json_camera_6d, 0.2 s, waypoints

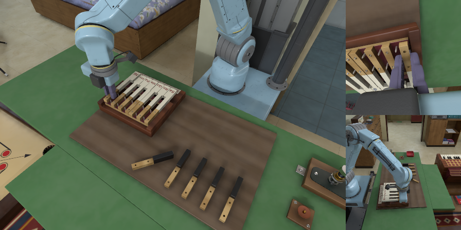R -184 -64 648, -1 65 76, -85 -40 33, 11. Camera 520, 1 -65 -76
{"arm": {"position": [-0.184, -0.064, 0.648], "rotation": [-0.523, 0.645, -0.558, -0.853, -0.403, 0.333], "gripper": 0.011}}

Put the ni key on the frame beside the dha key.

{"arm": {"position": [-0.184, -0.062, 0.651], "rotation": [-0.530, 0.641, -0.555, -0.848, -0.408, 0.337], "gripper": 0.000}}
